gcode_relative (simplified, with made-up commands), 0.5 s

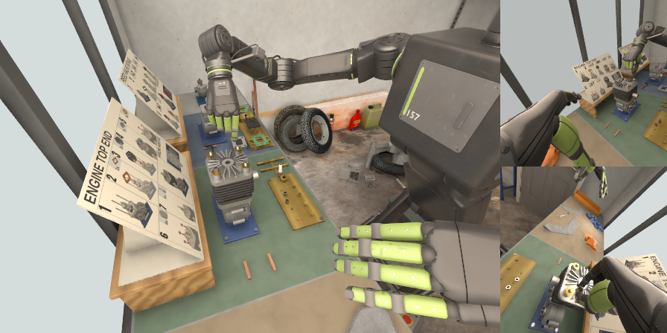R 509 -195 291, -1 0 -100, 17 99 0, 1, tips 15 36 124, 17 58 125, 7 45 62, -10 43 56, -22 42 51. L 411 231 358, 4 -51 -86, -88 38 -27, 96, tips 8 30 114, 22 -117 119, 4 -118 124, -14 -119 117, -38 -123 85. Base. Camera 610 320 623, -20 -73 -65, -95 30 -4

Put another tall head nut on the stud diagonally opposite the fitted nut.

T1 G91 G1 X-4.0 Y2.4 Z-7.9 A2.2 B-0.7 C0.0 S0.0
